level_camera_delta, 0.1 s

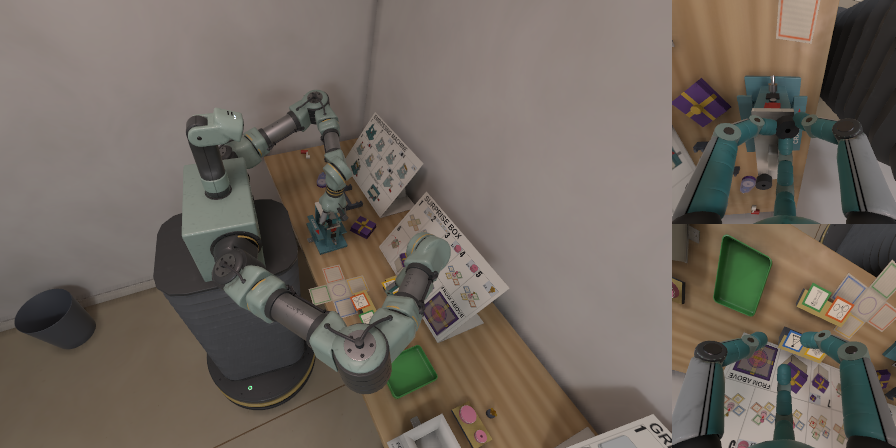R 230 788 413, 0 100 0, -29 0 96, 44, tips 0 -30 146, 26 15 147, -26 15 147. L 13 854 768, -8 100 0, -58 -4 -81, 18, tips 0 20 146, 9 -11 142, -16 -6 145. Base. Camera 1008, 3 75 66, 100 -4 0

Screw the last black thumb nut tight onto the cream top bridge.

R500500500500500500501t500501500i500500500m500500500 L499502500501570501501t500469482i474523477m534519472
